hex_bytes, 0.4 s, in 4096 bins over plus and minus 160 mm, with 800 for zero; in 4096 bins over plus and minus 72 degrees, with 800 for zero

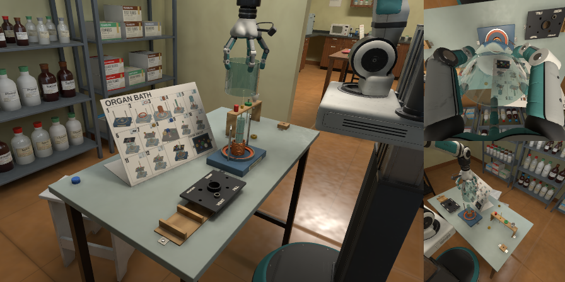R 118 176 1013, 0 100 1, -100 0 5, 113, tips 0 -67 147, 62 -21 147, 38 51 147, -38 51 147, -62 -21 147. Base. Camera 552, 2 43 90, 100 -5 0

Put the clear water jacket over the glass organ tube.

8F37A8C527F8803796606800800800800800800800800800800800800800800800800800800
